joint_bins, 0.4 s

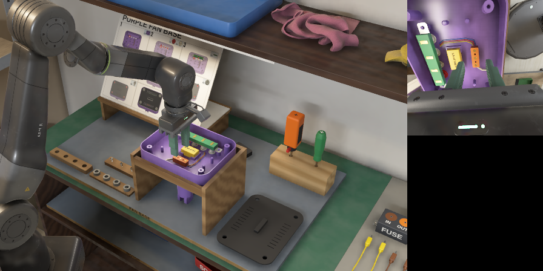R joints 44 32 87 0 61 -99, 364 -380 1013, 1 0 -100, -82 57 -1, 38. Torso joints 482. Camera -757 -458 1908, 79 1 -61, 1 -100 -1

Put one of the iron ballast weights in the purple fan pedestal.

118 124 125 128 135 148 125 128
